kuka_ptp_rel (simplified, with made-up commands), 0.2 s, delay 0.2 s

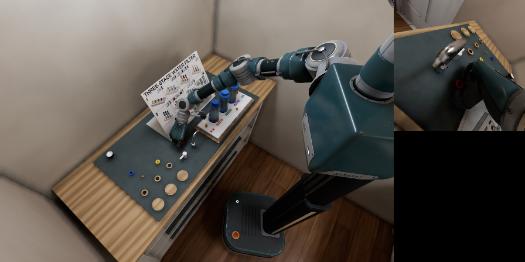R joints 45 38 -81 50 123 -45 -96, 519 -207 8, 1 1 -100, 22 97 1, 18, tips 17 24 106, 17 69 107, 6 44 74, -10 40 66, -21 39 60. Torso joints 897. Base. Camera 345 346 954, 9 -56 -82, -99 -16 0

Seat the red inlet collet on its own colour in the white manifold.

PTP_REL {A1 0.01, A2 0.02, A3 -0.03, A4 0.07, A5 -0.03, A6 0.04, A7 0.06}
GRIP(11.1)
SET_index({index_x 0.2, index_y -1.4, index_z 0.1})
